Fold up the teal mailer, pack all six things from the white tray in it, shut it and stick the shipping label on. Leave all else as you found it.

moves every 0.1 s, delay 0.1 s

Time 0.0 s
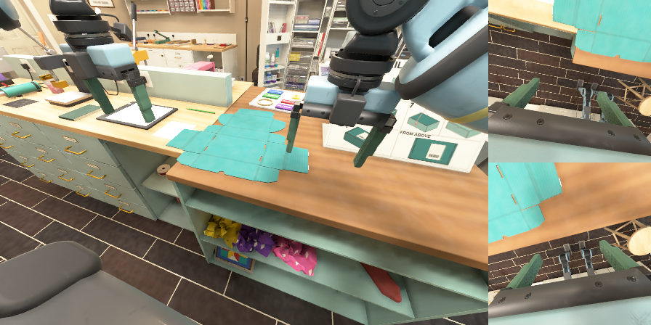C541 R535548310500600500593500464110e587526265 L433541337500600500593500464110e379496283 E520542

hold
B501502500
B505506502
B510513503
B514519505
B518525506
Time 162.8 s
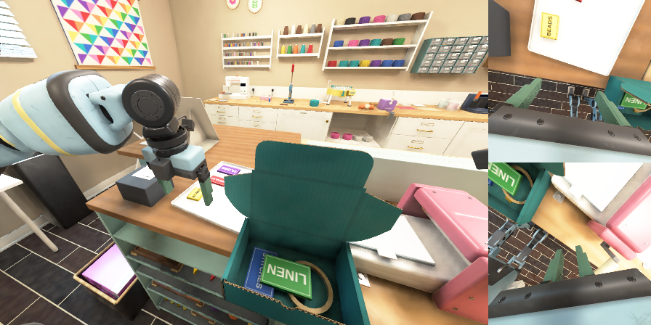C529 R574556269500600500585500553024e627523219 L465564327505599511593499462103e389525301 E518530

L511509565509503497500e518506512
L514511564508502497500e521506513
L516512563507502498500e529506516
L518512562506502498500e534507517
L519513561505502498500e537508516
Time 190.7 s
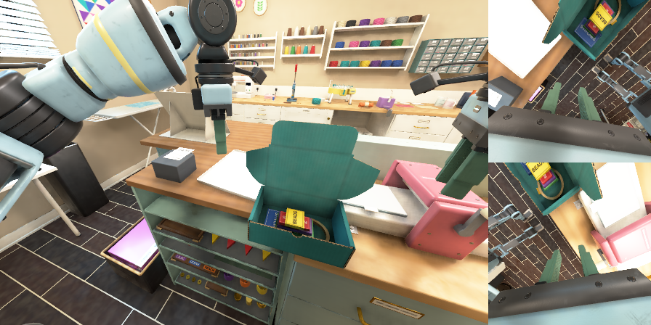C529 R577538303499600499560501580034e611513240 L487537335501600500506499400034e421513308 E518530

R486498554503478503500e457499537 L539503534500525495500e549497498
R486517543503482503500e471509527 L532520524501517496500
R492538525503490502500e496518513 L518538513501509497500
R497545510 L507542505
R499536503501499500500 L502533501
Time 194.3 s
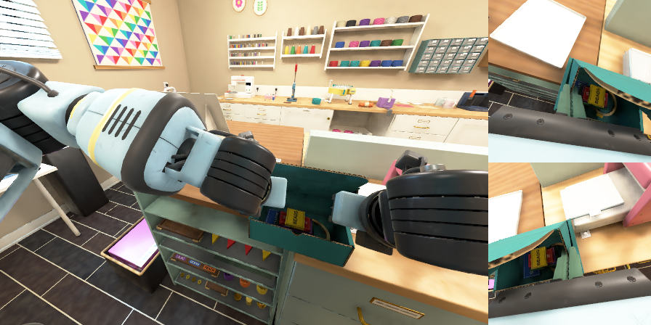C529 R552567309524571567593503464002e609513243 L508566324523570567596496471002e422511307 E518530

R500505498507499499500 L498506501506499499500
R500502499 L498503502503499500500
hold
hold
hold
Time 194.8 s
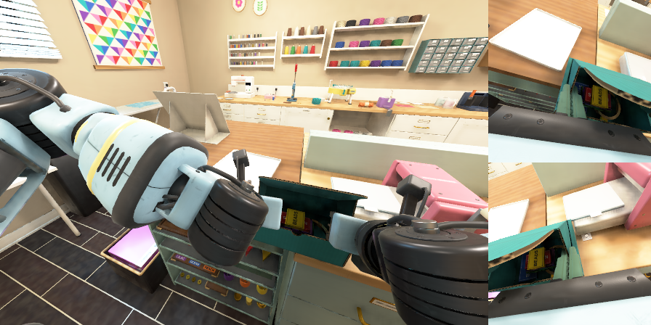C529 R552569308526562574594503465002e608515245 L507569323527561574595496469002e424512308 E518530

L500500500500500500500
hold
hold
hold
L500500500500500500500
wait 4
L500500500500500500528
hold
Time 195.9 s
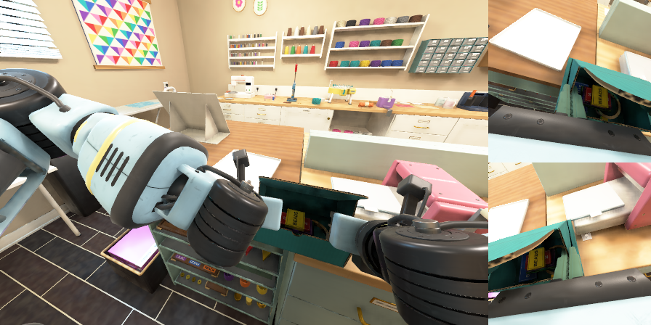C529 R552569307526562574594503465002e608515244 L507569322527562574595496469002e424512308 E518530

hold
hold
hold
hold
L498498495500498500500
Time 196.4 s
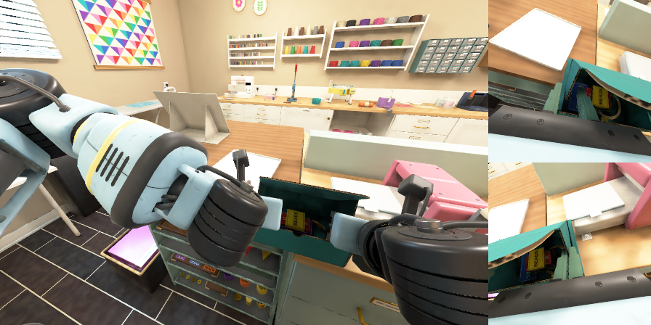C529 R552569307525562574594504465002e609515244 L507569322527561574595496469030e424512308 E518530

L493493485500498501500
L480490481500500501500e486499497
L462491488e460509497
L455487503493500503500e443514493
L463478518482500507500e445511488
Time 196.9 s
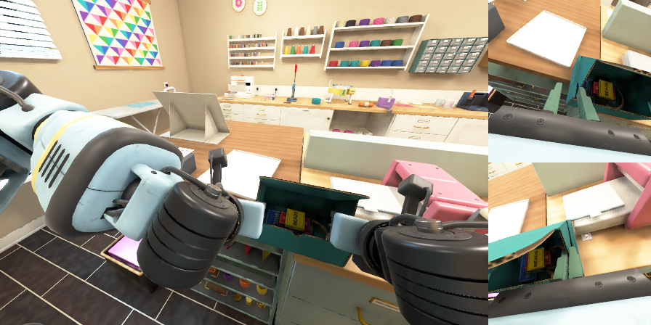C529 R552569307525562574594504465002e609515244 L496565317525563574595498470030e416513307 E518530

L481471524474501509500
L499470522472502509500
L509470520472502509500
L519475515474502509500
L534482508477502507500
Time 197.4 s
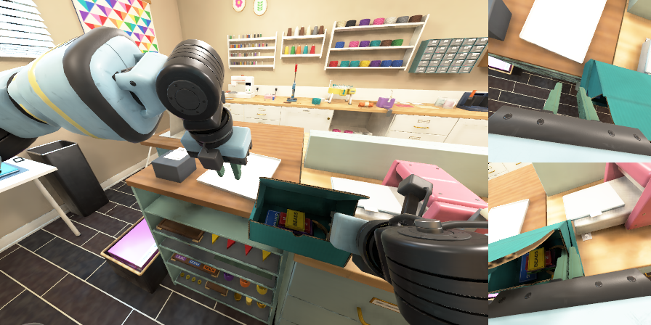C529 R552569307525562574594504465002e609515244 L491550328513592537595500469030e406513304 E518530

L547488503480501506500
L556494499484500506500e571492502
L560501495487500505500e573492495
L556512494490500503500e565502494
L545522496493499502500
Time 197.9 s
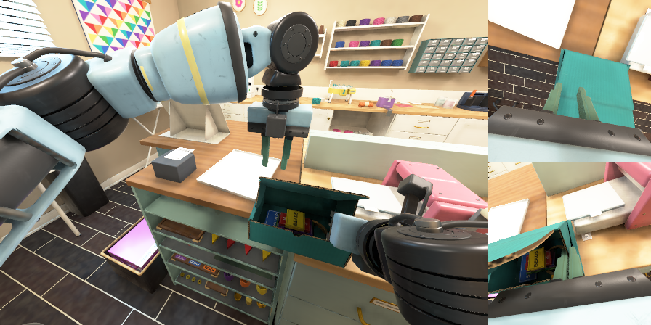C529 R552569307525562574594504465002e609515244 L518547328502600505594500467030e440509307 E518530

L525529499496499501500
L508528501
L500517502
L499506501
hold
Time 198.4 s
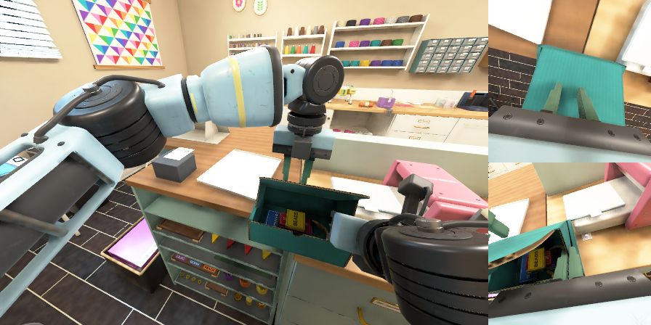C529 R552569307525562574594504465002e609515244 L528558327500600500595500468030e454515307 E518530

hold
R500500500501500500528 L500500500500500500540
L500500500500500500540
L500500500500500500540
L500500500500500500540
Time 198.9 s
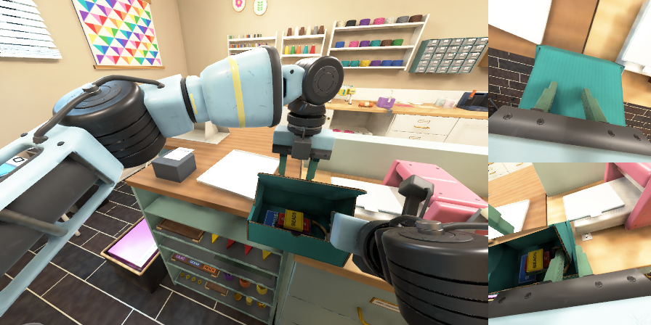C529 R552569307525561575594504465029e609515244 L528558327500600500595500468055e453515307 E518530

L500500500500500500538
hold
hold
hold
R499499498
R497495488499500499500
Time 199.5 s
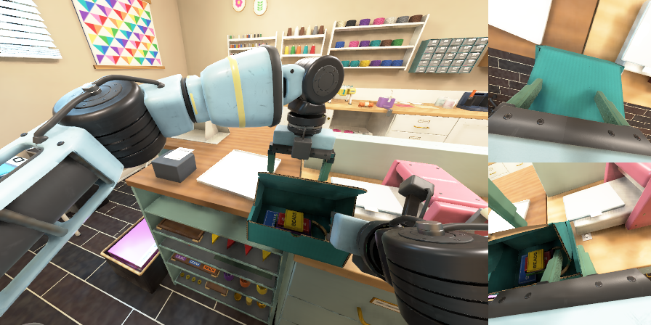C529 R552569307525561575594504465030e609515244 L528558327500600500595500468100e454515307 E518530

R498492478498499499500
R511490471494499501500e518500478
R527490469488499503500e531508463
R535493469479500506500e535511455
R532495470471499508500e529515461
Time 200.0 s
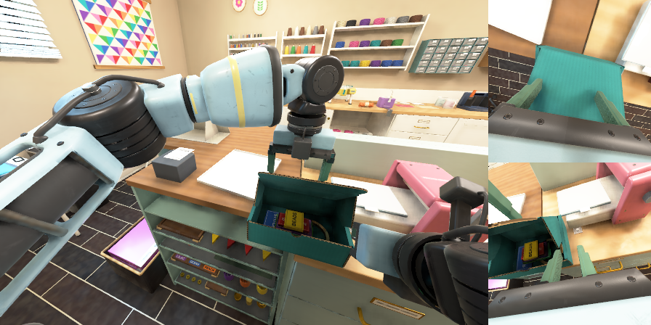C529 R556565296523568569594502466030e616515235 L528558327500600500595500468100e454515307 E518530

R518495472466498510500
R504495474466498511500 L500501500
R497494479472499509500 L499505497
R497495485479499506500 L498509495
R499497492488500503500 L497515494
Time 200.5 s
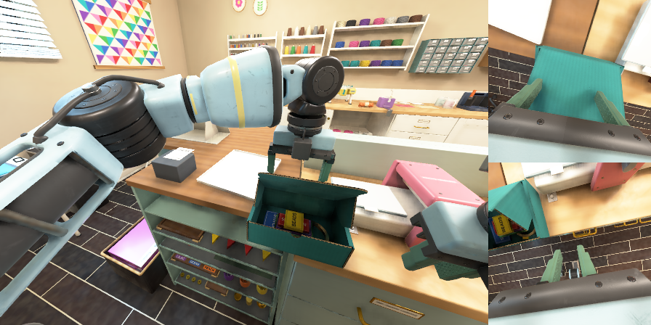C529 R564562281507597523595501468030e623518225 L528559326500600500595500468100e453515307 E518530

L498518497
L501519506
L505517514
L506515518e511507500
L506513517
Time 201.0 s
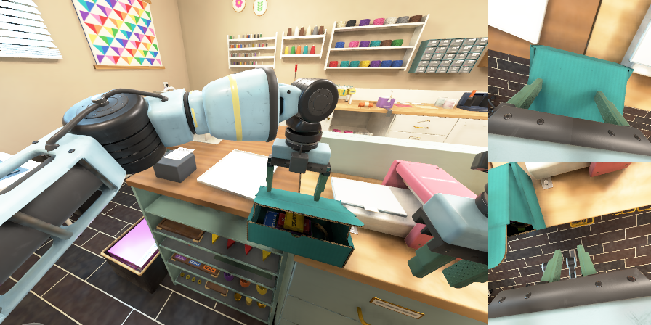C529 R564561279504599513595500468030e622518227 L528567327500600500595500467100e453519309 E518530

L504512514
L503514510
L502517505
L501517501
L500511501
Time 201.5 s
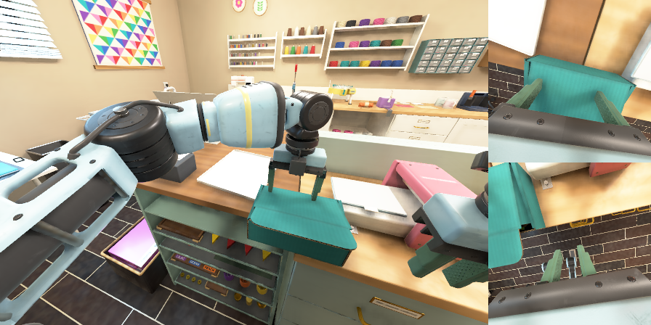C529 R564561279504599513595500468030e622518227 L530573333499600500595501468100e457523309 E518530

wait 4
R500501501
hold
hold
R499501502500500500488 L500504502
R489501506499500502500 L500506503500501500500
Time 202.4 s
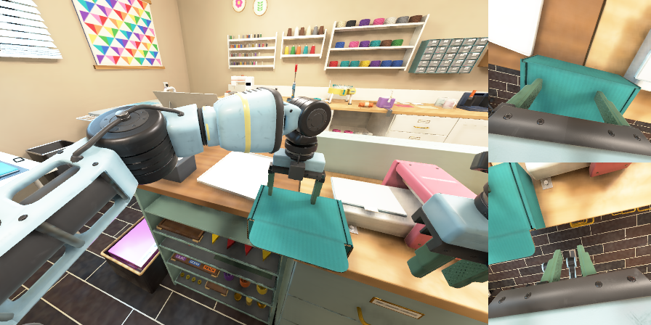C529 R564562279504599513595500468030e622518227 L530575333500600500595500468100e456524309 E518530

R476502511498500504500 L499509504
R461503517497500506500e480495530 L499509504500501500500
R452503522496500508500e473494536
R446505525496500509500e468497539
R447509524496500508500
